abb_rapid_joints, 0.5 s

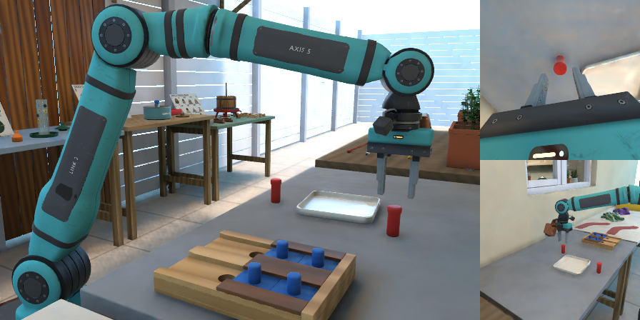R joints -32 18 84 0 78 -72, 718 415 94, 0 0 -100, -97 -25 0, 44. Camera 1029 -352 304, -68 71 -19, 72 69 0
MoveAbsJ [-32.2,18.1,83.9,0.1,77.7,-72.3], vmax, fine, tool0;
g_MoveTo 44.4;

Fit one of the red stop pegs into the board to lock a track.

MoveAbsJ [-32.2,18.6,87.1,0.1,74.1,-72.3], vmax, fine, tool0;
g_MoveTo 48.4;
